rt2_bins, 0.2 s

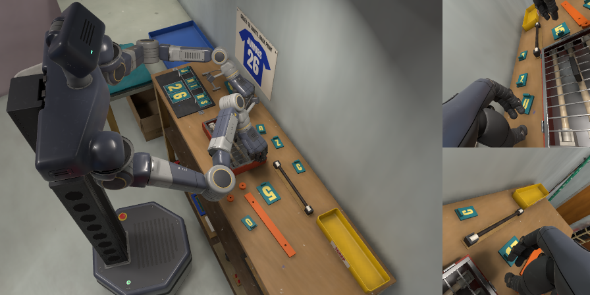R 553 -73 122, 0 0 -100, 55 -83 0, 16, tips 15 31 124, 24 62 125, 7 62 126, -10 40 66, -21 39 60. L 584 201 97, 8 -12 -99, -60 79 -15, 16, tips 15 -31 124, 24 -62 126, 7 -62 125, -10 -41 66, -22 -39 60. Base. Camera 235 -824 1243, 14 58 -80, 97 -24 0

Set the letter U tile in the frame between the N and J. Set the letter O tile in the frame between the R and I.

0 128 128 128 128 128 128 212 128 128 128 128 128 128 128 128 128 128 128 128 128 128 128 128 128 128 128 128 128 212 128 128 128 128 128 128 128 128 128 128 128 128 128 128 128 127 123 112
